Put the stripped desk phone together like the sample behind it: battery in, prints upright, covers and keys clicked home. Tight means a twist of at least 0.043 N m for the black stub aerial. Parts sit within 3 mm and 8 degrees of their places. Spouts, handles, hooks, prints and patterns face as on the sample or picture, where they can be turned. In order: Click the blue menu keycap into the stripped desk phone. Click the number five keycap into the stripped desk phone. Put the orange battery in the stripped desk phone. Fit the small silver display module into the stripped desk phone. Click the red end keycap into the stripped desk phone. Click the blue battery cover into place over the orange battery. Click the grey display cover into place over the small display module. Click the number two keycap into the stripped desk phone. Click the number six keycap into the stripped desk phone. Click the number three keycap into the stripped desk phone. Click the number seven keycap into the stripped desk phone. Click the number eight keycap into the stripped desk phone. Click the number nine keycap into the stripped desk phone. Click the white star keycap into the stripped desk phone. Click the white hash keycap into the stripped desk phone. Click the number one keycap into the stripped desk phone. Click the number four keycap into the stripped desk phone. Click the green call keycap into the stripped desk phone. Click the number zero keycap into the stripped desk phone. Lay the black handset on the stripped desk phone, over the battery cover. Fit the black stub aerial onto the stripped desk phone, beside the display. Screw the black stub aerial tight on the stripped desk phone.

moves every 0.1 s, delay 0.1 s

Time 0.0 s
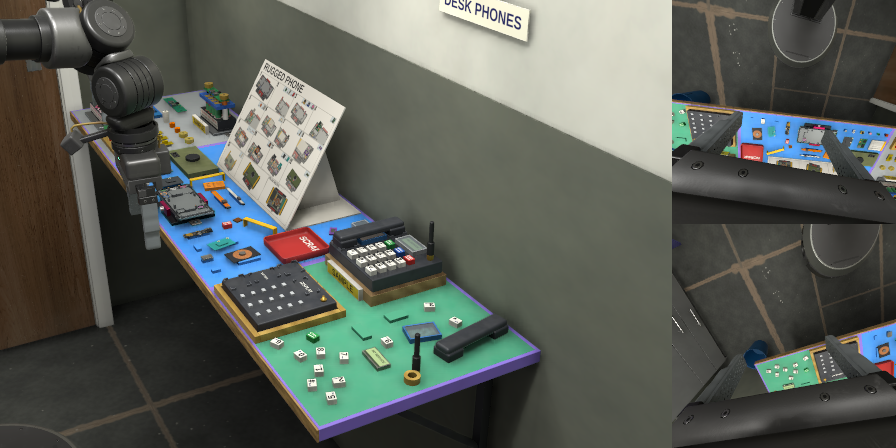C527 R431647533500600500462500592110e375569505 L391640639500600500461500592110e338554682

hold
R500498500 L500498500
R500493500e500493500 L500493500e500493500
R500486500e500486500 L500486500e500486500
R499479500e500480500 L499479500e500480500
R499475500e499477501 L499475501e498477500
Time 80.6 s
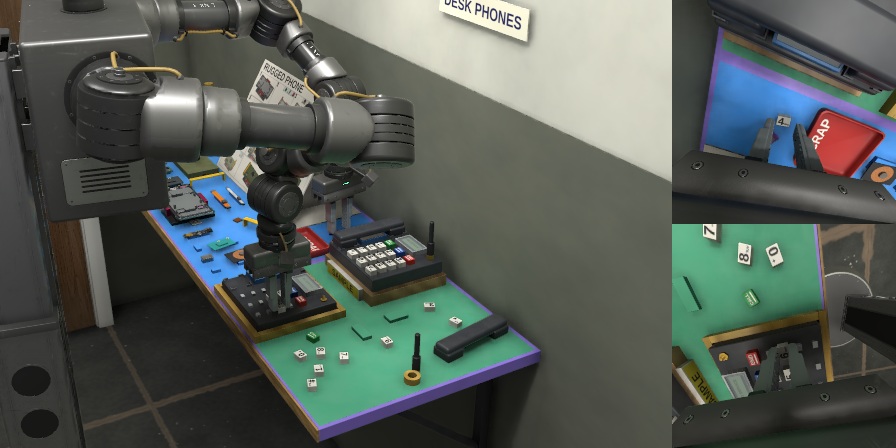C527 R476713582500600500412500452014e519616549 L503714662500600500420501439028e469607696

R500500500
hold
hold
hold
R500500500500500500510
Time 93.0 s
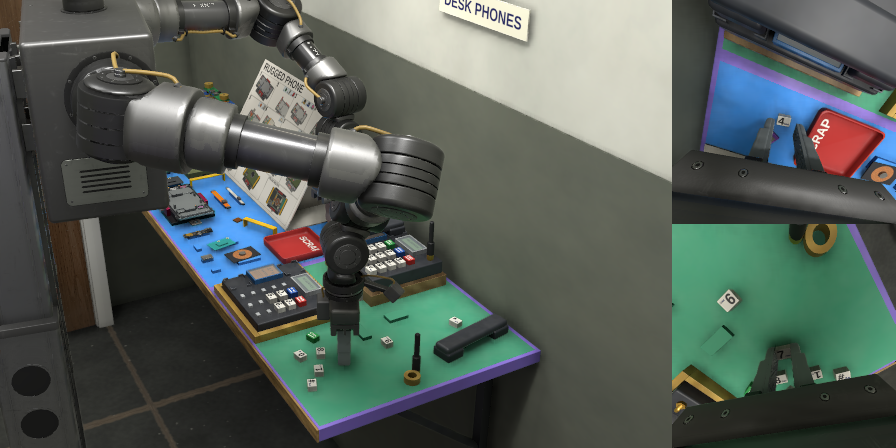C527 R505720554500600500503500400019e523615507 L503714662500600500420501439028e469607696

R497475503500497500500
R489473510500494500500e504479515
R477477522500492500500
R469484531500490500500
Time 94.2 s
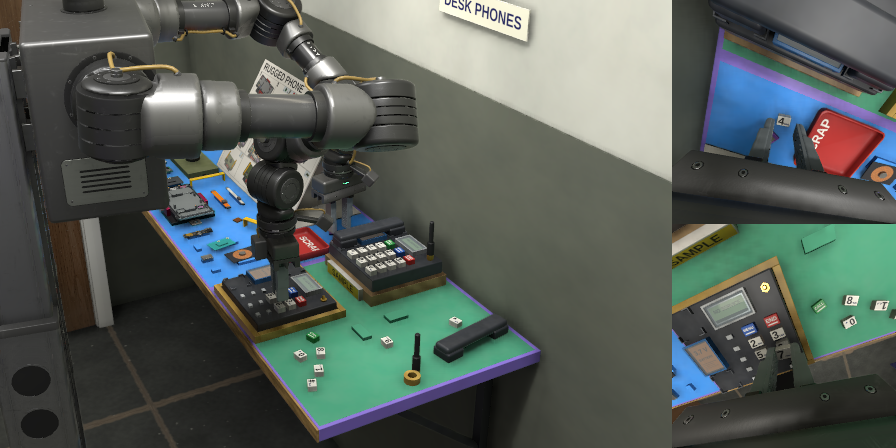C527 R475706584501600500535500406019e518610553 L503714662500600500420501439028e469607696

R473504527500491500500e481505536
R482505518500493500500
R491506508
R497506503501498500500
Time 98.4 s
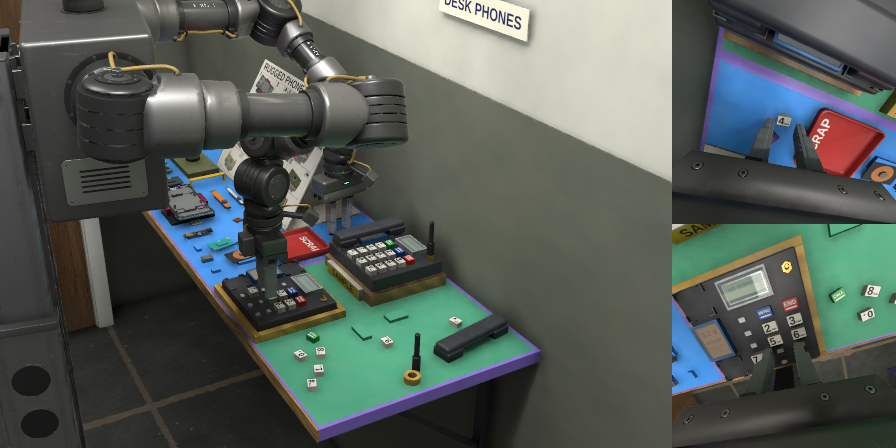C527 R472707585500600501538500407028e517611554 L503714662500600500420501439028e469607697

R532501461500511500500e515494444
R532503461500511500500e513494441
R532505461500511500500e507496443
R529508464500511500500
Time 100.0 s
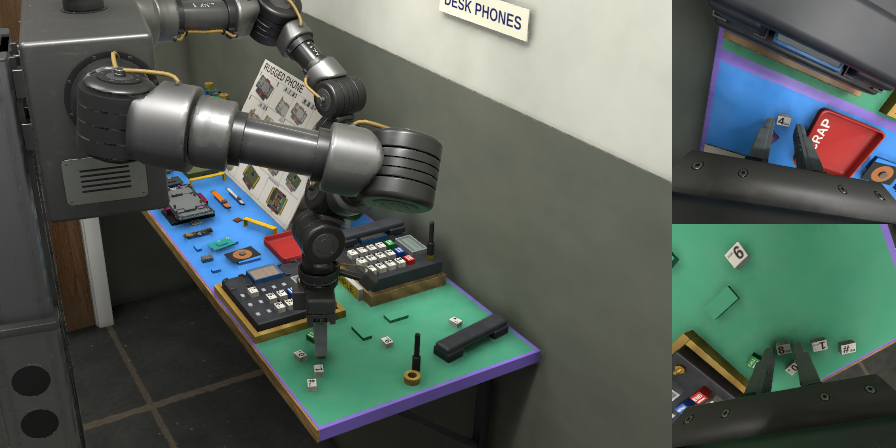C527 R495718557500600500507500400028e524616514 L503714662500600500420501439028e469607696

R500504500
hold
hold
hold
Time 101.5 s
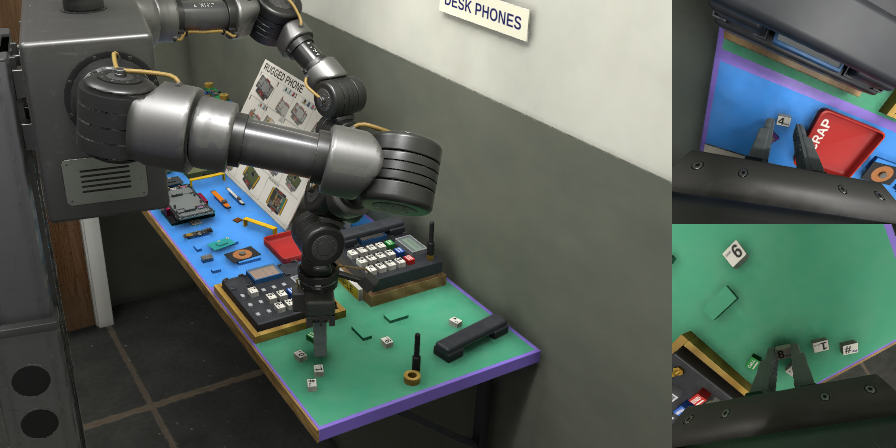C527 R494717558500600501507501400019e524616514 L503714662500600500420501439028e469607696

R478476525500489500500e502481542
R468484536500488501500e498491556
R464491540499487500500e494499563
R463496541500486500500e487503565
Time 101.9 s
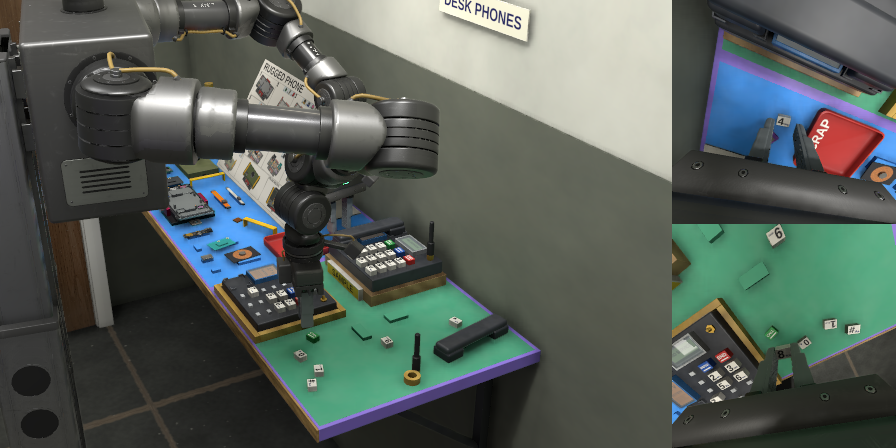C527 R487708566500600500521500402019e524609528 L503714662500600501420501439028e469607696

R463499540500486500500e483505562
R466502537500487500500e482507554
R472504530500489500500
R481506521500491500500
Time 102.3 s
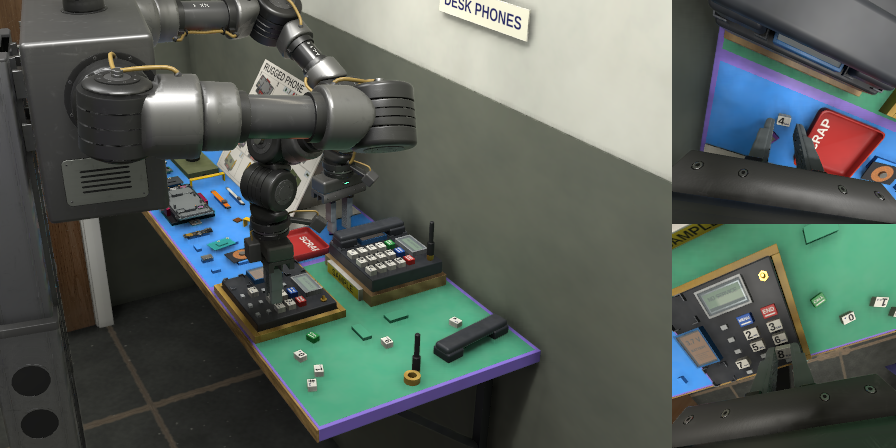C527 R472707582500600500539500408019e518611554 L503714662500600500420501439028e469607697

R491507511500494500500
R497506503
hold
hold
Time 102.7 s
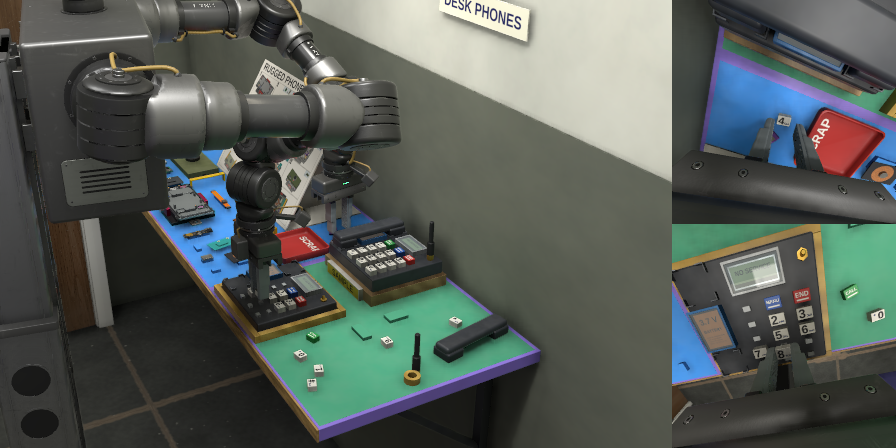C527 R467709588500600499548499412019e514614561 L503714662500600500420501439028e469607697

hold
hold
R500504500
R500507500
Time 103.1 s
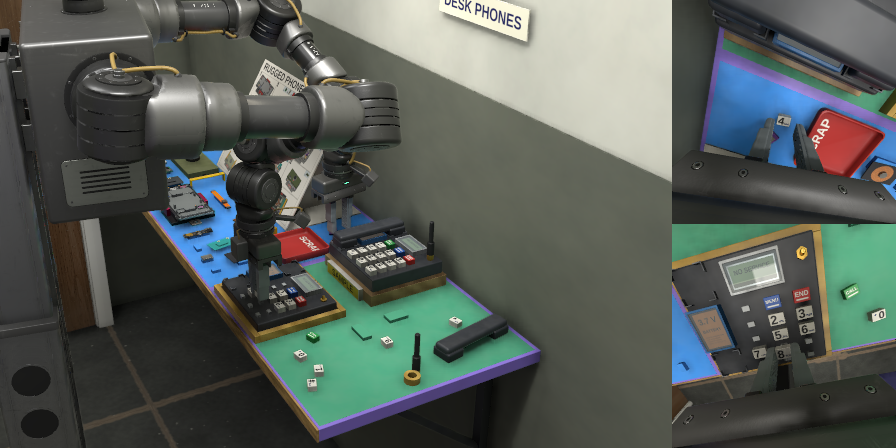C527 R467710588500600500547499412019e514614561 L503714662500600500420501439028e469607697

R500508499
R500507500
R500507500
R500507500
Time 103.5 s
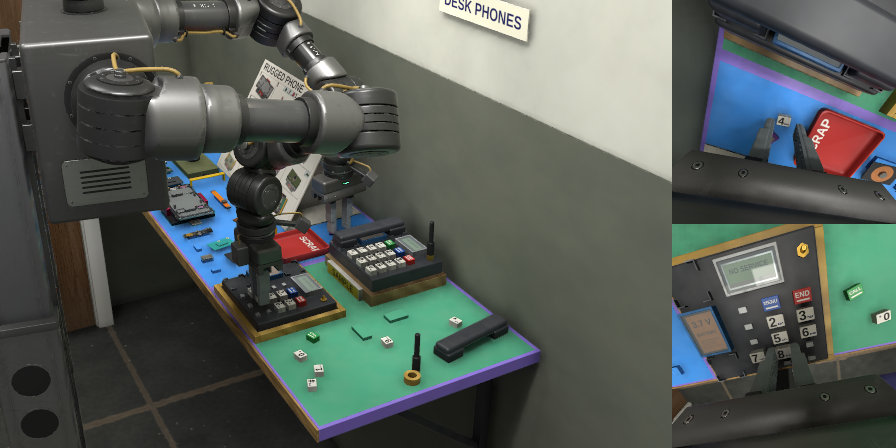C527 R467712588500600500548499412019e513617561 L503714662500600500420501439028e469607697

R500507500
R500510500
R500511500
hold
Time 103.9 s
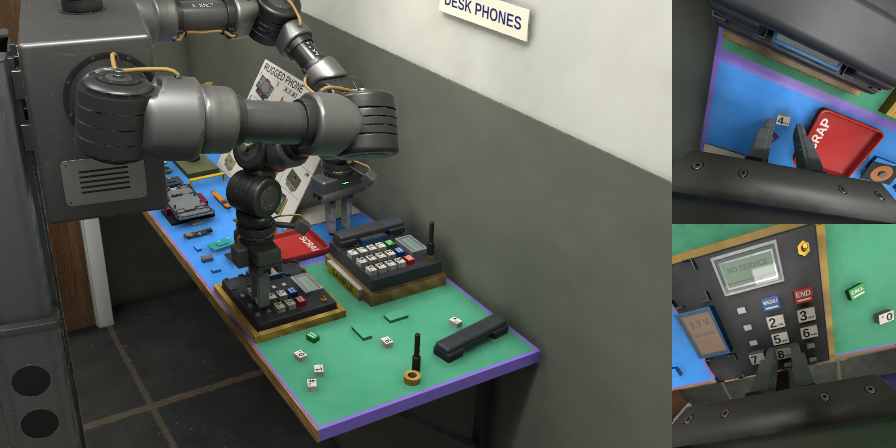C527 R467713588501600500547499412019e513617560 L503714662501600500420501439028e469607697

R500506501
R500502500
hold
hold
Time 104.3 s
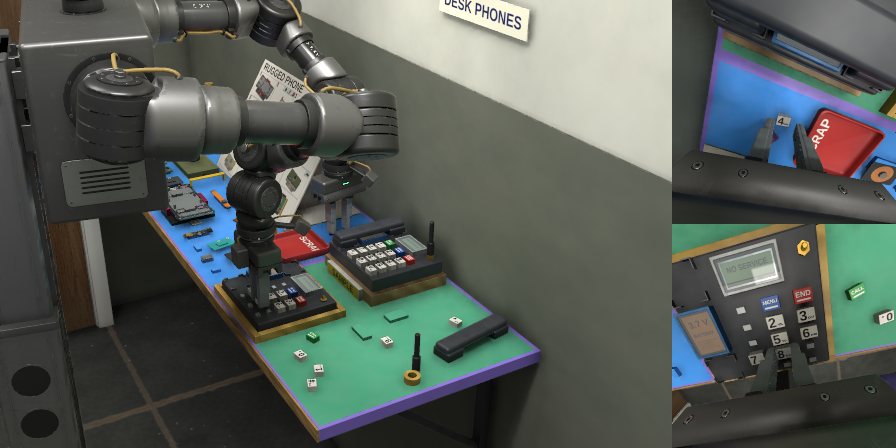C527 R467713588500600500547499412019e513617560 L503714662500600500420501439028e469607697

hold
hold
hold
R500500500
hold
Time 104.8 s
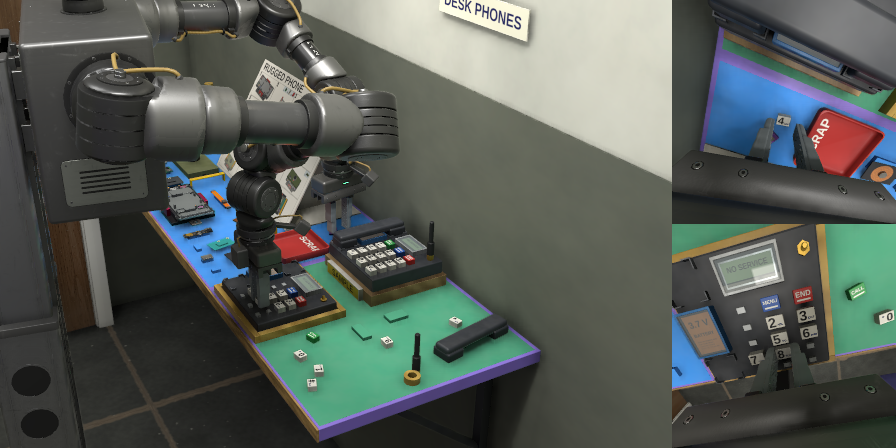C527 R467713588501600500547499412019e513618560 L503714662500600500420501439028e469607697

hold
hold
R500500500500500500510
R500500500500500500505
hold
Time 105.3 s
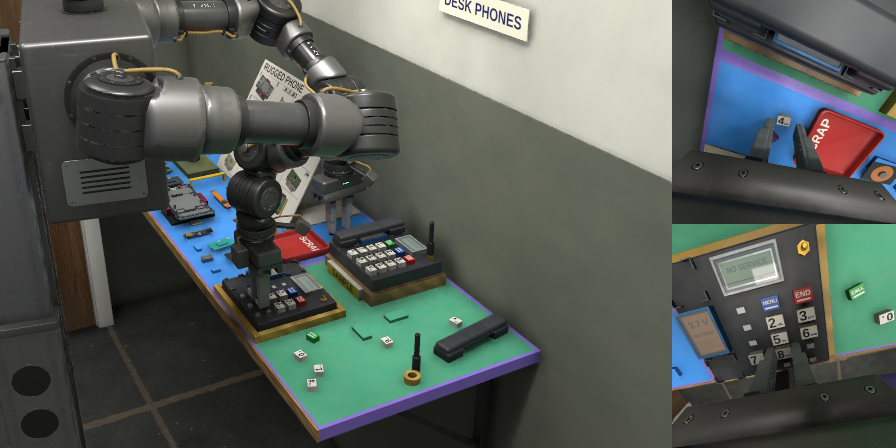C527 R467713588500600500547500412028e513618560 L503714662500600500420501439028e469607697

hold
R500500500
hold
R500498500
R500493500
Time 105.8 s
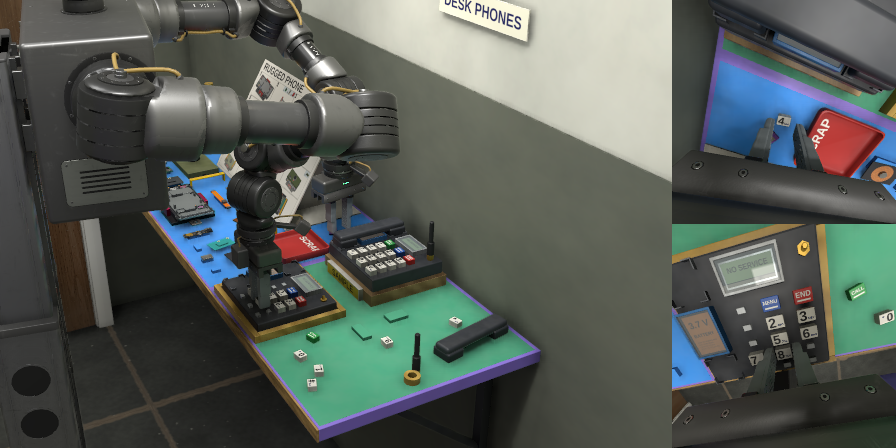C527 R467713588500600500547500412024e513617560 L503714662500600500420501439028e469607697

R502488500500503500500
R506487498500511500500
R513489494500521500504
R521493491500532500500
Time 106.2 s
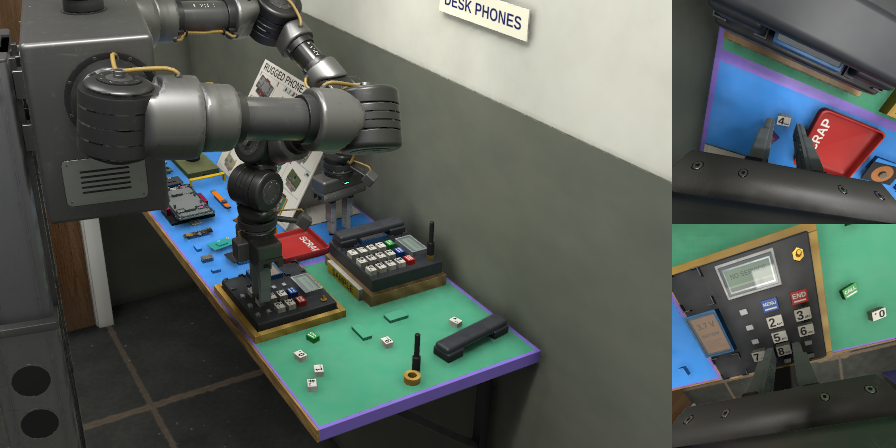C527 R468709588500600500542500409024e514614560 L503714662500600500420501439028e469607697

R527496489500539500500
R529498488500542500500
R529498488501543500500
R529499488501543500500e510495468
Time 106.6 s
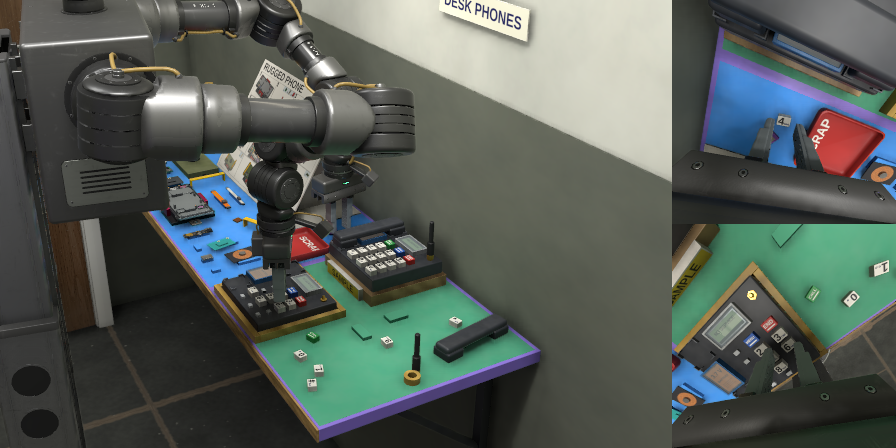C527 R477707584500600500493500400028e519612549 L503714662500600500420501439028e469607697

R529499488500542500500
R529500488500542500500
R529500488500543500500
R529500488500543500500
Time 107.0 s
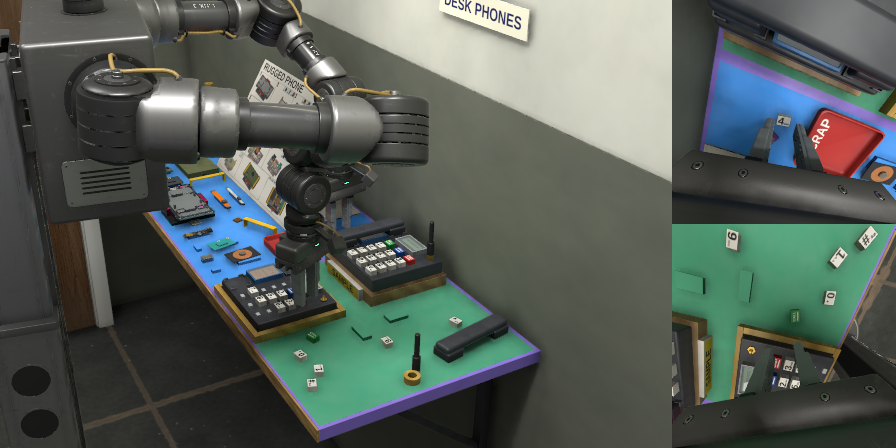C527 R489707579500600500437500422028e523611536 L503714662500600500420501439028e469607697

R529500488500543500500
R529501488500543500500
R528501488500542500500e501499479
R529501488500542500500
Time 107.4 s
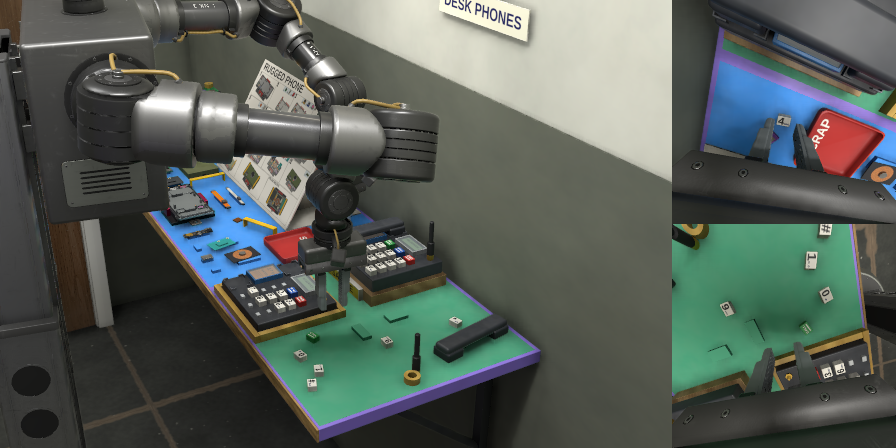C527 R501707574500600500404500472028e524612525 L503714662500600500420501439028e469607697

R529502488500542500500
R529503488500542500500
R528504488500542500500
R528506489500543500500e499504486
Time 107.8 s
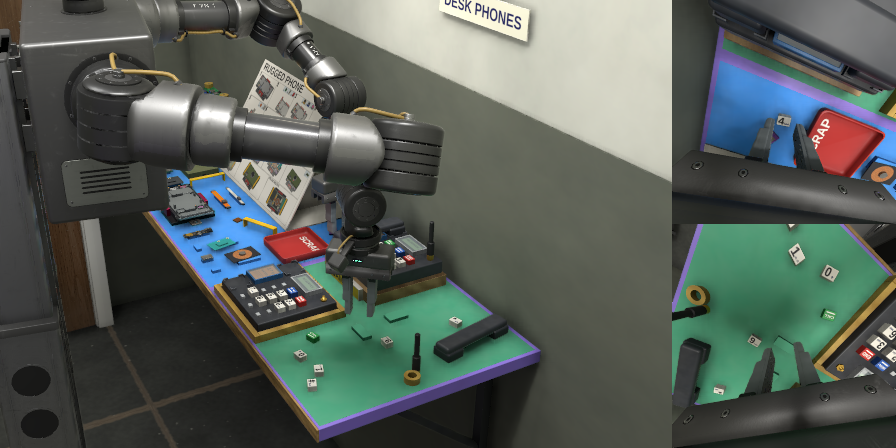C527 R513708570500600500405500531028e525612516 L503714662500600500420501439028e469607697

R524509490500541499500
R517512493500538499500
R508513497500530500500
R503510499500520500500
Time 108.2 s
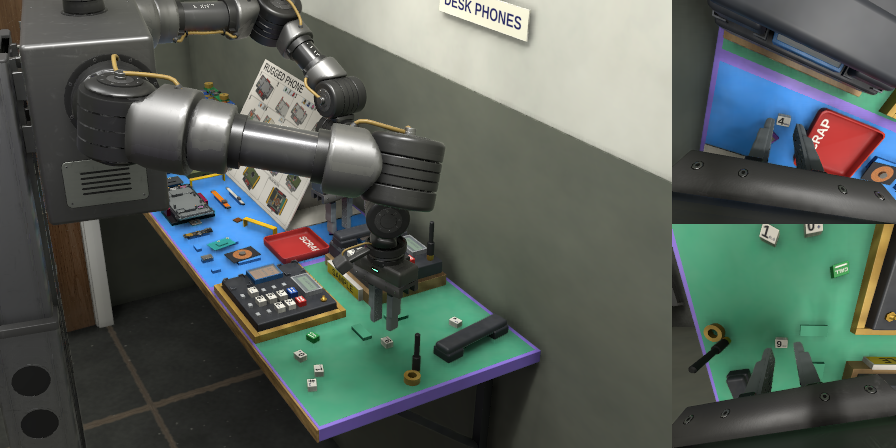C527 R523711566500600500437500578028e524615511 L503714662500600500420501439028e469607697

R501506500500511500500
hold
hold
hold
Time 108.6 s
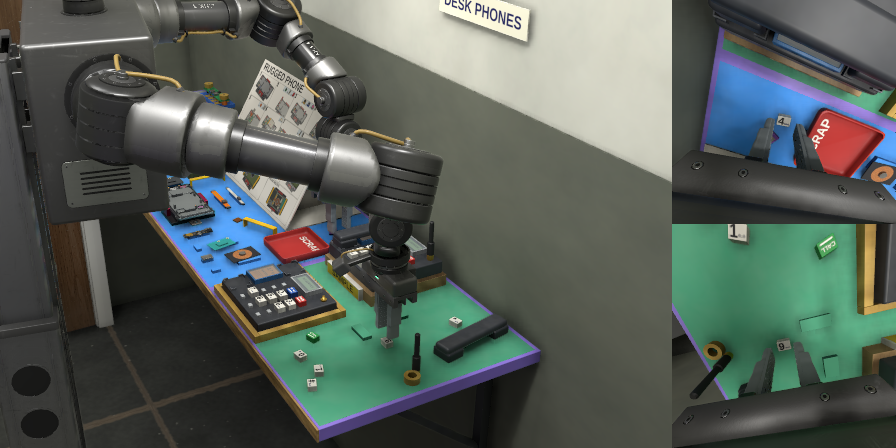C527 R524715565500600500454500589028e523619511 L503714662500600500420501439028e469607697

R500506500
R500512500
R500515500
R500513500500501499500
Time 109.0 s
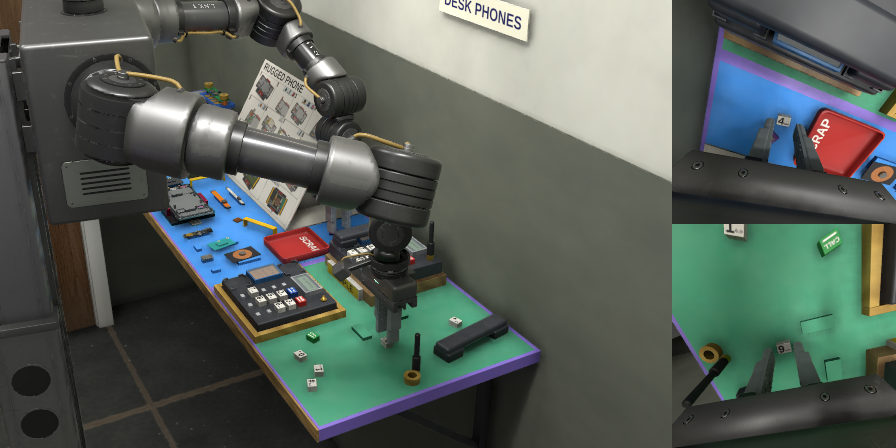C527 R524718565500600500454500589028e523620511 L503714662500600500420501439028e469607697

R500508500
R499504500500500500472
hold
hold
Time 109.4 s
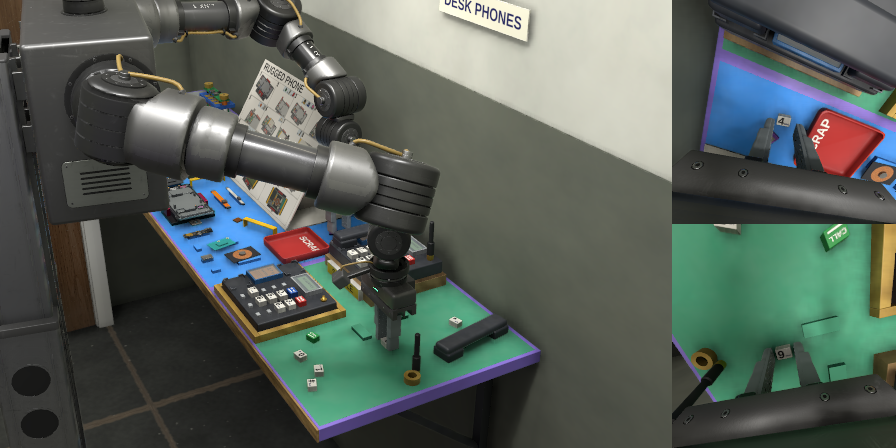C527 R524721565500600500454500589028e522623512 L503714662500600500420501439028e469607697

hold
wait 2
R500499500
R500494500
R500488500500499500500
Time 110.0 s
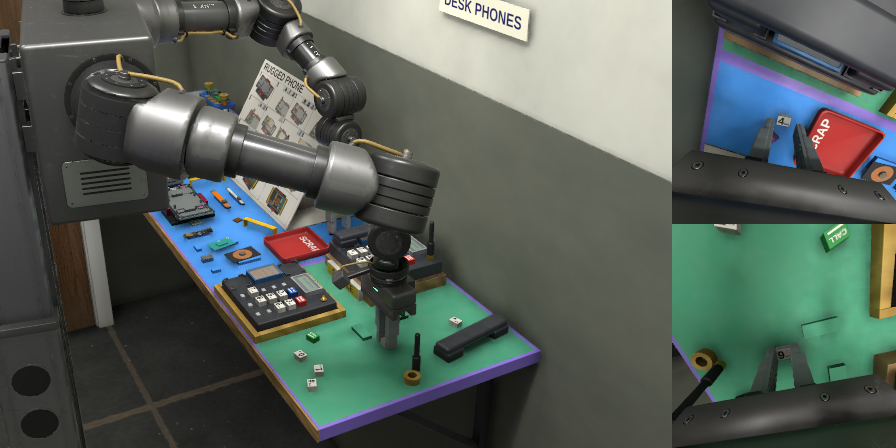C527 R524721565500600500454500589019e522623512 L503714662500600500420501439028e469607697

R499484500500492500500
R498481500500482500500e504481501
R493480502500471500500
R486480504500463500500
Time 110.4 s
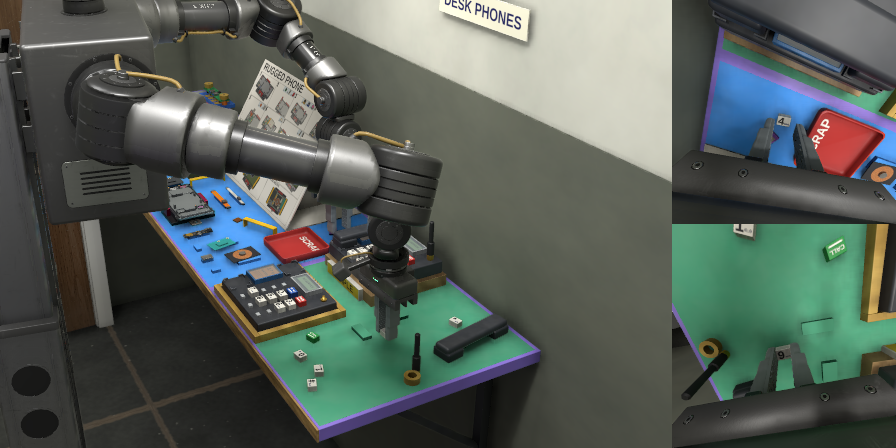C527 R523715565500600500444500583019e523618511 L503714662500600500420501439028e469607697

R478484506499458500500
R474488508499457500500
R473494508500458500500
R472496508500457501500e501495515
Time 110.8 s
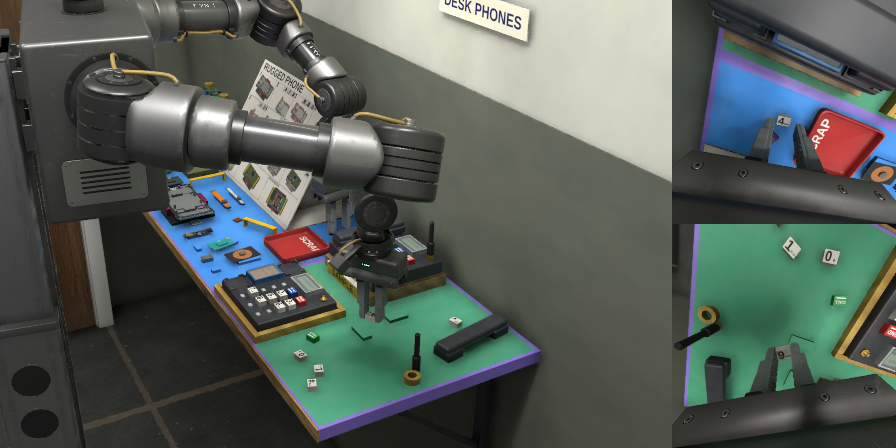C527 R516708568501600500409501541019e524612514 L503714662500600500420501439028e469607697

R472497508500457500500e501494517
R472498508500457500500e501495518
R471498508500457500500e500498519
R471499508499457500500e500499521
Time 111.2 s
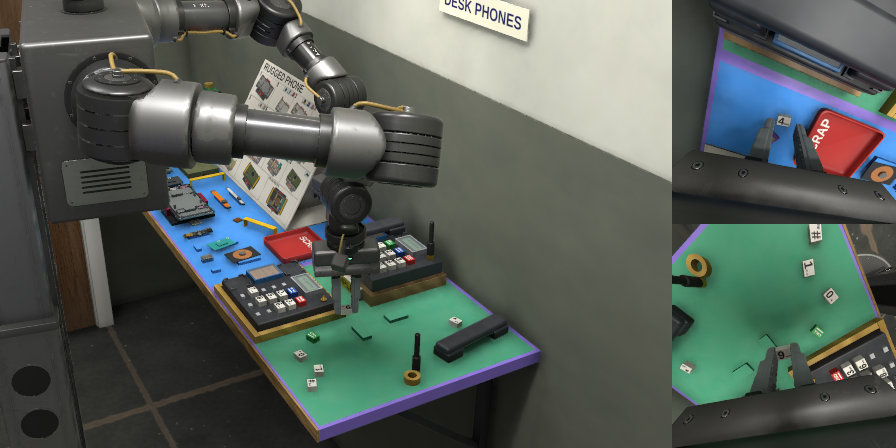C527 R504707571501600500402501481019e525610521 L503714662500600500420501439028e469607697

R472499508500458500500e498499523
R471500508500458501500
R472500508500458501500
R471500508500457500500
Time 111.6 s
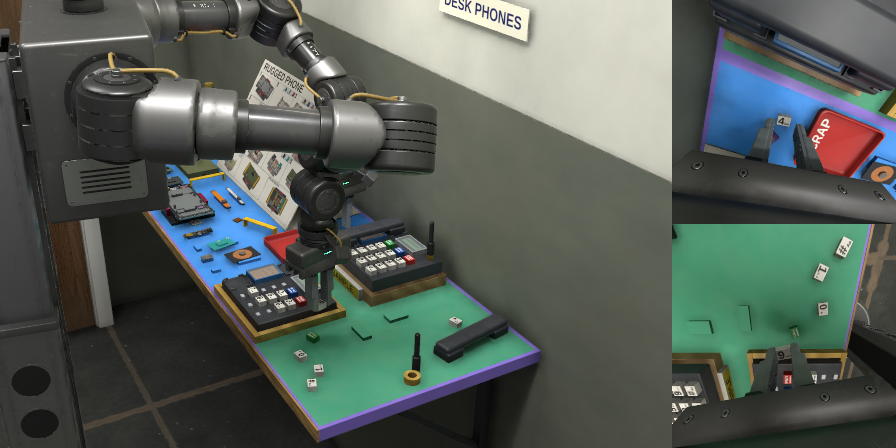C527 R491706574500600500435500424019e524610532 L503714662500600500420501439028e469607697

R471500508500457500500
R471501508500457500500
R472502508500457500500e492501531
R473502508500458500500e491502531
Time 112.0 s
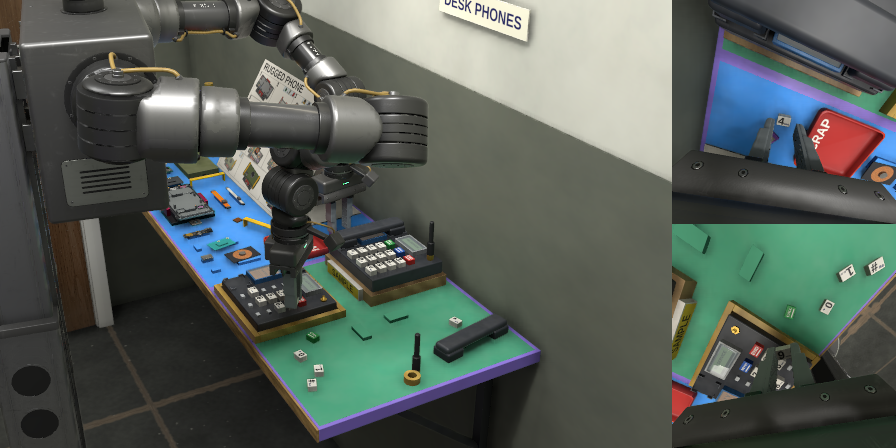C527 R481707577500600500483500402019e522612540 L503714662500600500420501439028e469607697

R478504506500462500500
R484505504500468500500
R491506502500477500500
R496505501500486500500
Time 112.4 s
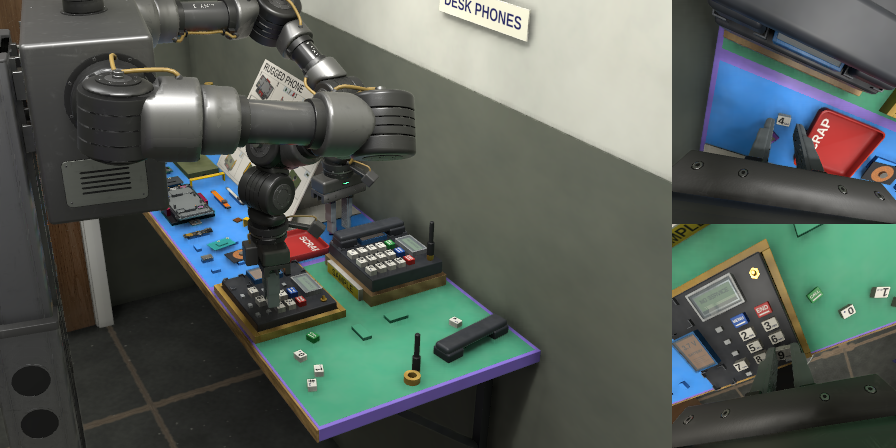C527 R472708580500600500536500407019e519614550 L503714662500600500420501439028e469607697

R500503500500494500500
hold
hold
R500500500500500500500
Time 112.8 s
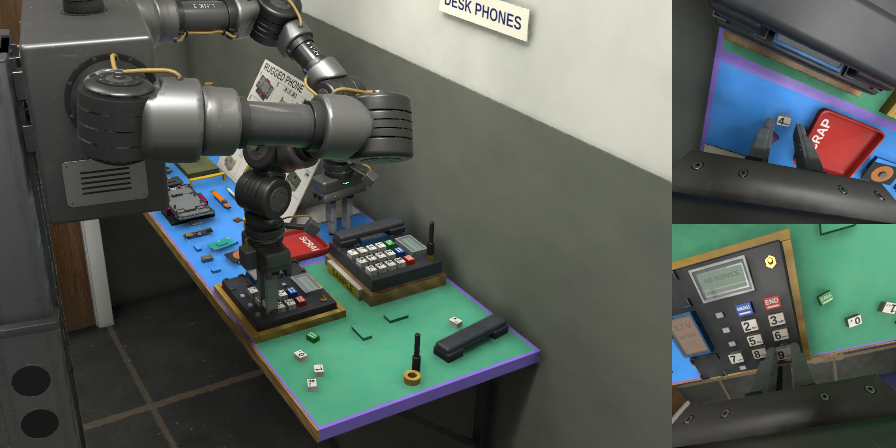C527 R471710580500600500548500412019e518615551 L503714662500600500420501439028e469607697

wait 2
R500503500
R500507500
R500508500
R499507499
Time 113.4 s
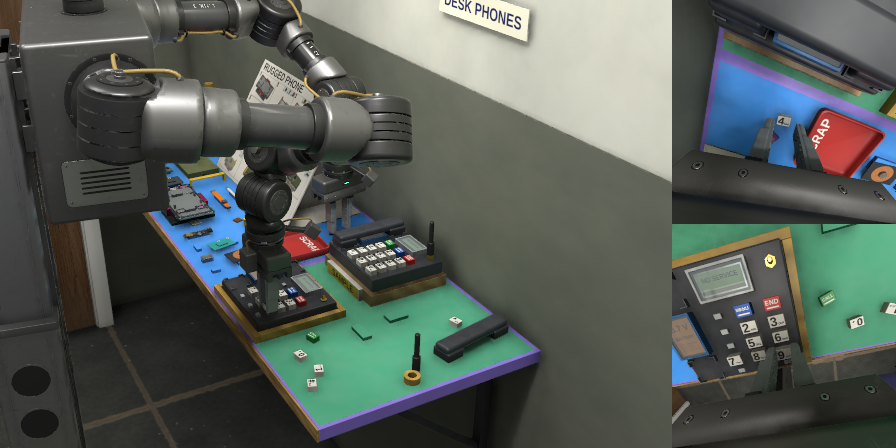C527 R471711580500600500548500412019e518616551 L503714662500600500420501439028e469607697

R499507499
R499507500
R499508500
R499510500
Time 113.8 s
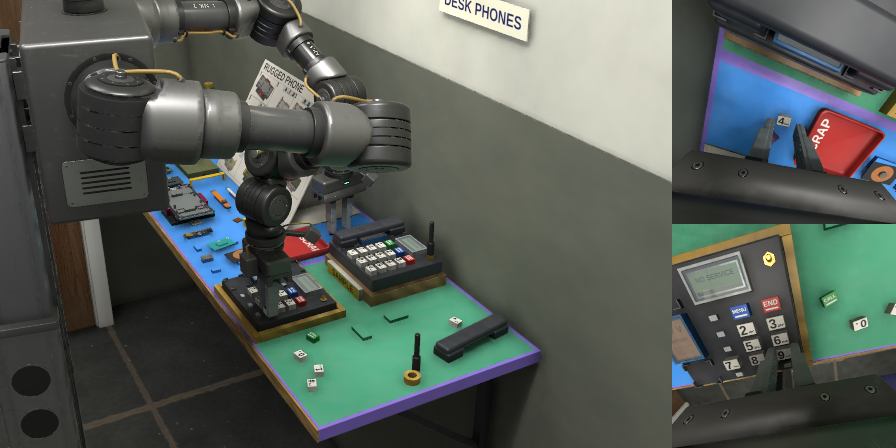C527 R471713580500600500548500412019e518618551 L503714662500600500420501439028e469607697

hold
hold
R499506500
R499503500
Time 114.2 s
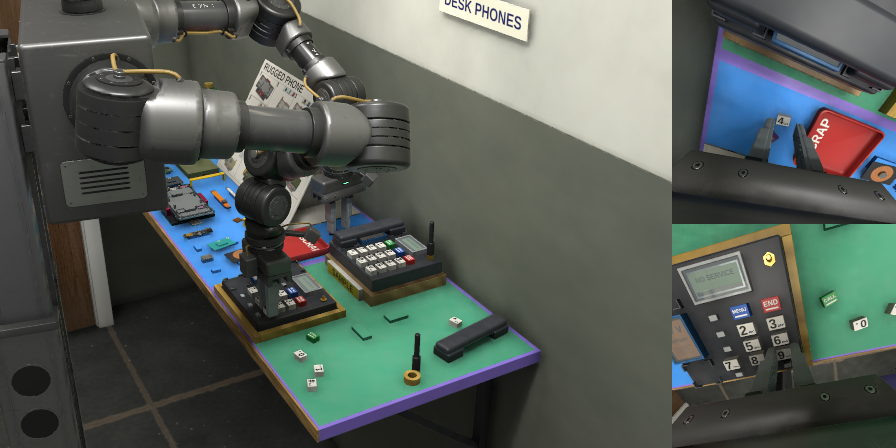C527 R471713580501600500548500412019e517618551 L503714662500600500420501439028e469607697

R499502500
hold
hold
R500500500
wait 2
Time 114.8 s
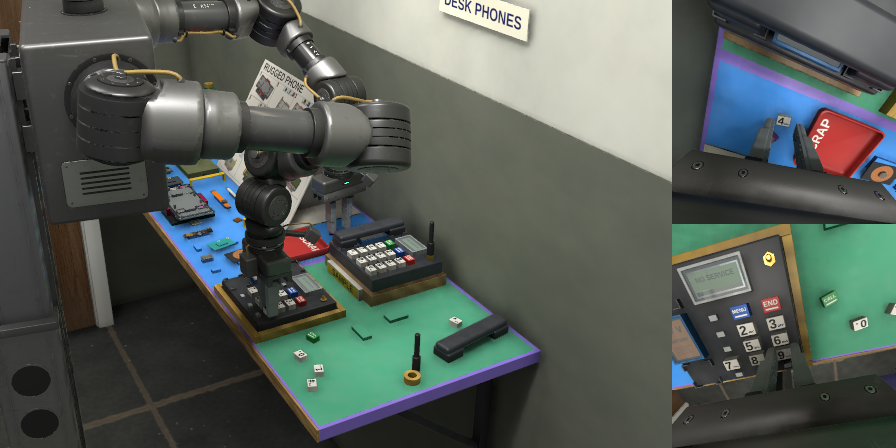C527 R471713580500600500548500412019e518618551 L503714662500600500420501439028e469607697

hold
R500500500500500500510
R500500500500500500505
hold
hold
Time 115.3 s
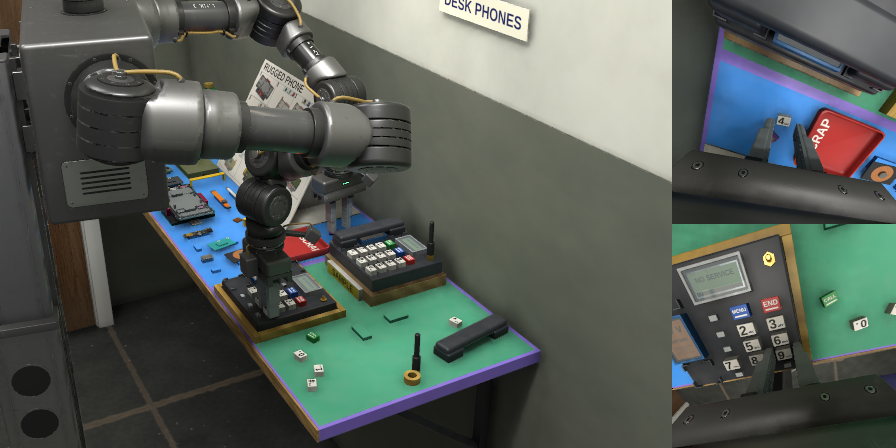C527 R471713580500600500548500412027e518618550 L503714662500600500420501439028e469607697

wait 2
R499498500
R499493500
R503489500500503500500
R512487500500511500500
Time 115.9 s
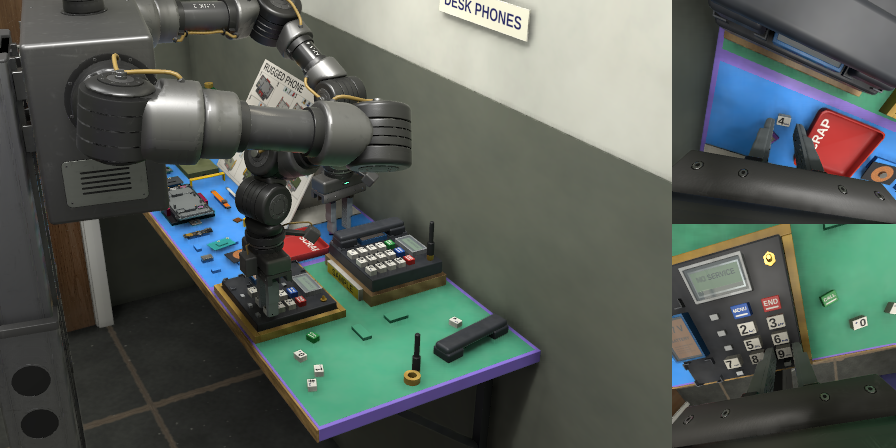C527 R471712580500600500548500412024e518617551 L503714662500600500420501439028e469607697

R523488499500521500504
R536492500500532500500
R543496500500540500500
R547498500500543500500
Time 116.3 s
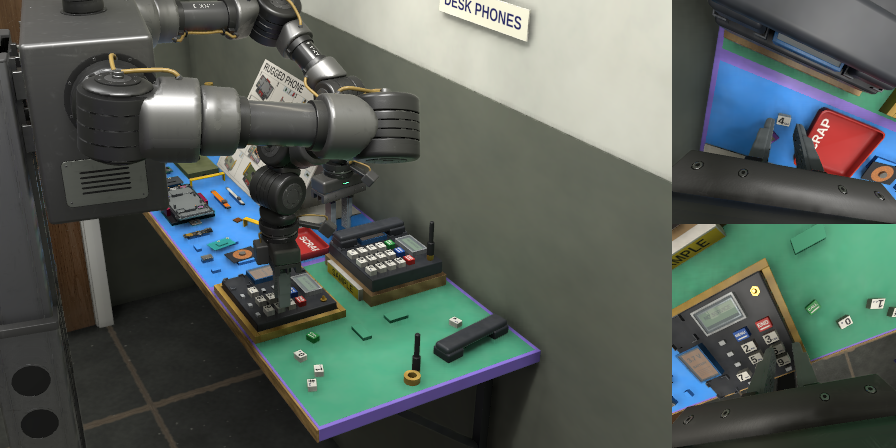C527 R479708580500600500523500403028e521612544 L503714662500600500420501439028e469607697

R546498500500543500500
R547499500500543500500e505494476
R547500500500543499500
R547500501500542499500
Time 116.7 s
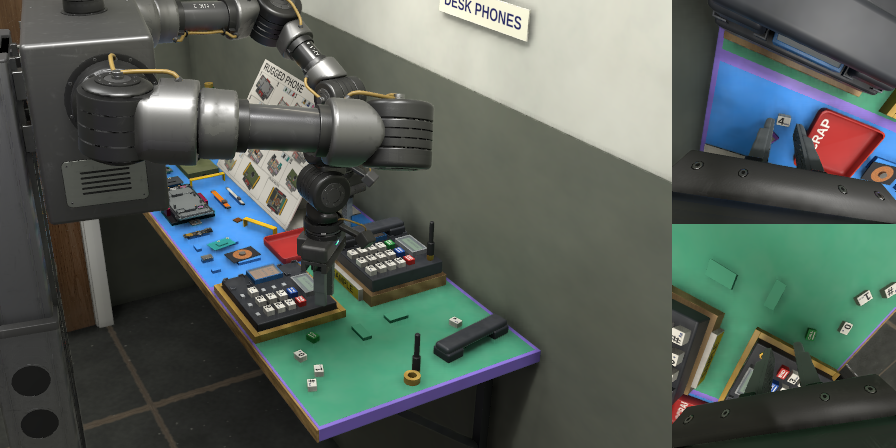C527 R499707580500600500462500407028e524610533 L503714662500600500420501439028e469607697

R547500500500543500500
R546500500501543500500
R546501500500543499500
R546501501500543499500
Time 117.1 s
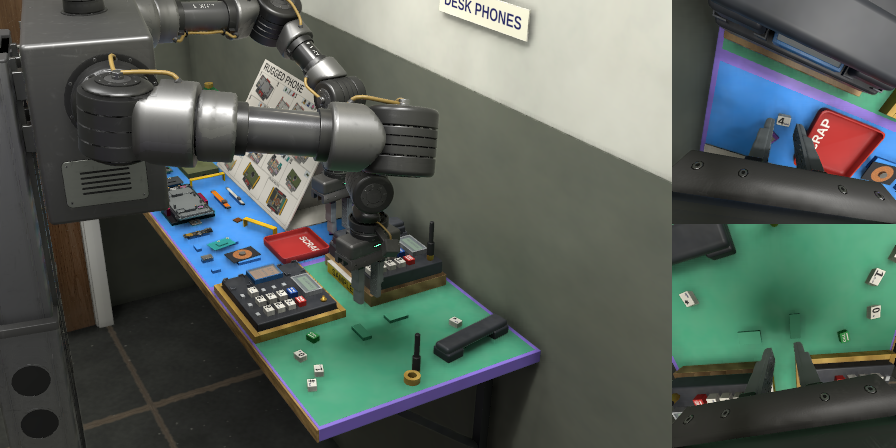C527 R518707581500600500416500446028e524611527 L503714662500600500420501439028e469607697

R547501501500543500500e499503503
R547502500500543500500e499503507
R546503500500542499500
R546505500500543499500
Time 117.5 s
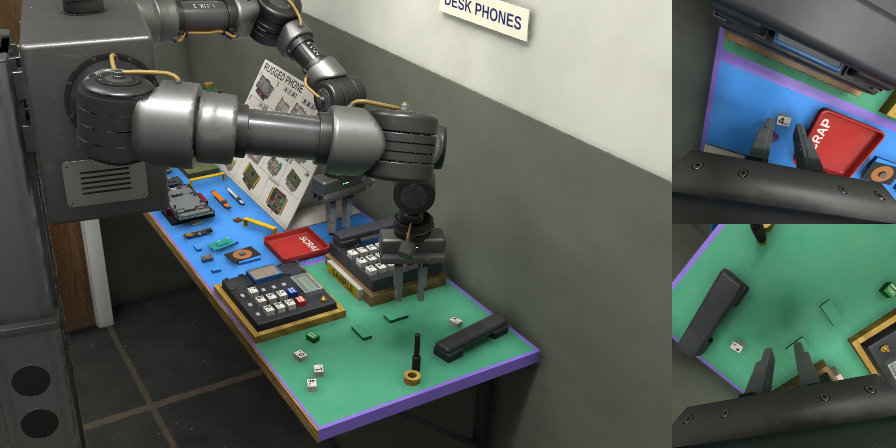C527 R537708581499600500400499503028e524612528 L503714662500600500420501439028e469607697

R541507501500541499500
R532511501500537499500
R519514500500530499500
R509512499500520499500
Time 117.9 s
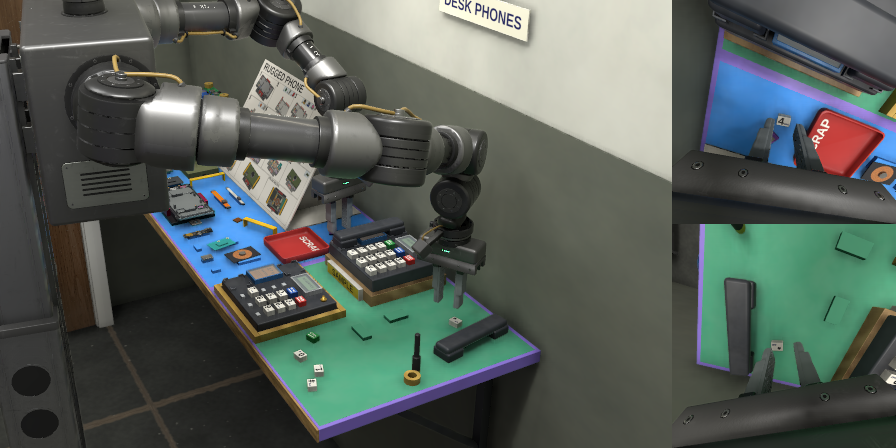C527 R553711581500600500418500558028e522617536 L503714662500600500420501439028e469607697

R503508500500511499500
R501503500
hold
hold
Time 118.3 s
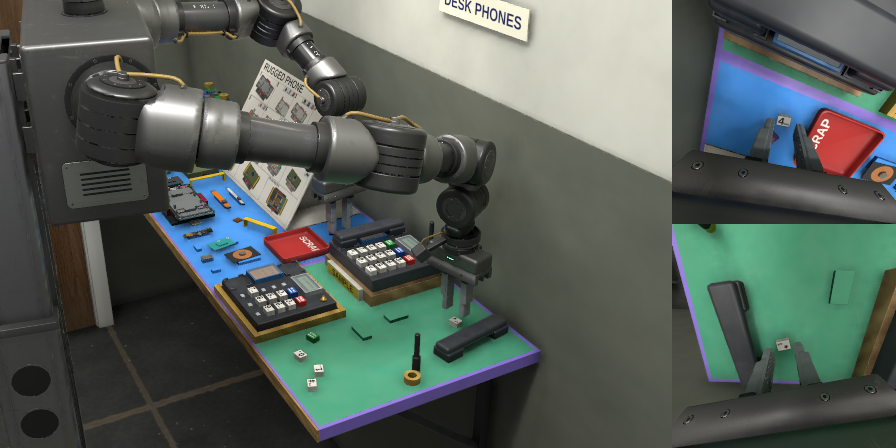C527 R556714581500600500431500573028e521621538 L503714662500600500420501439028e469607697

R500507500
R501514499
R500516500
R500512500
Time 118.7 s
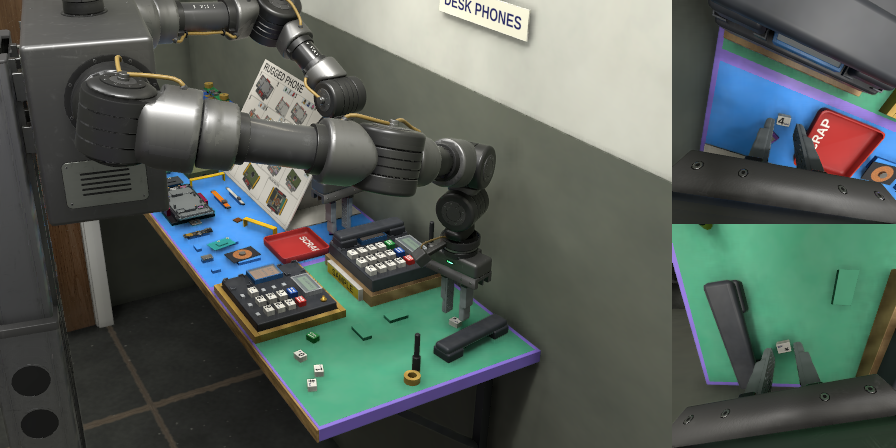C527 R556717581500600500431500573028e520622539 L503714662500600500420501439028e469607697

R500508500
R500504500500500500472
R500501500
R500500500
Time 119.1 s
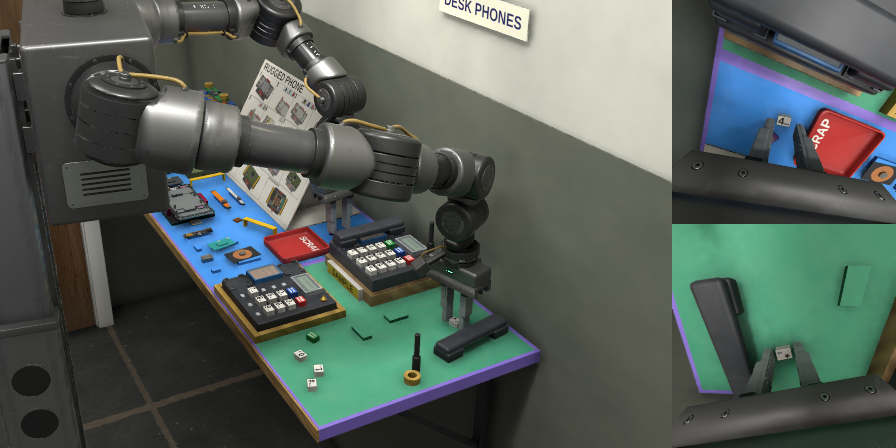C527 R556721581500600500431500573028e519625541 L503714662500600500420501439028e469607697

hold
hold
hold
R500499500
R500494500
